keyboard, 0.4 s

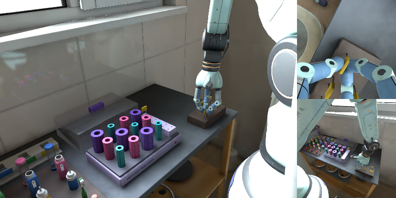R 191 445 757, -8 99 -14, -72 3 69, 4, tips 0 -13 146, 6 5 146, -8 5 145. Base. Camera 1272, -2 46 89, 100 5 0

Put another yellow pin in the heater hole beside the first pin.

> r7 x4 thumb 0 4 -3 index -7 -4 -5 middle 5 -3 -4
